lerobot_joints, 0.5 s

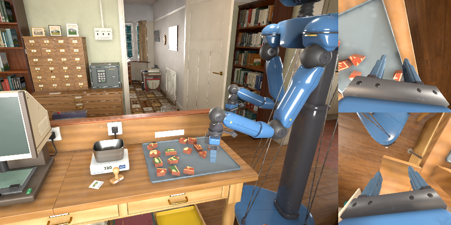R joints 10 -24 137 0 -113 40, 270 -249 95, 0 0 -100, 76 65 0, 72. L joints 6 13 99 0 -112 -21, 503 257 92, 0 0 -100, 27 96 0, 47. Torso joints 691. Base. Camera 732 1135 642, -1 -94 -34, -100 1 0
{"right_j1.pos": 10.0, "right_j2.pos": -24.1, "right_j3.pos": 136.9, "right_j4.pos": -0.1, "right_j5.pos": -112.9, "right_j6.pos": 39.8, "right_grip.pos": 76, "left_j1.pos": 5.5, "left_j2.pos": 12.8, "left_j3.pos": 99.4, "left_j4.pos": 0.0, "left_j5.pos": -111.9, "left_j6.pos": -20.9, "left_grip.pos": 50, "t1.pos": 691.2, "forward.pos": 0.0, "left.pos": 0.0, "turn_left.pos": 0.0}

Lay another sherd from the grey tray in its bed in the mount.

{"right_j1.pos": 10.0, "right_j2.pos": -24.2, "right_j3.pos": 137.0, "right_j4.pos": -0.1, "right_j5.pos": -112.9, "right_j6.pos": 39.8, "right_grip.pos": 76, "left_j1.pos": 4.7, "left_j2.pos": 30.4, "left_j3.pos": 70.1, "left_j4.pos": 0.0, "left_j5.pos": -100.5, "left_j6.pos": -20.7, "left_grip.pos": 50, "t1.pos": 691.1, "forward.pos": 0.0, "left.pos": 0.0, "turn_left.pos": 0.0}
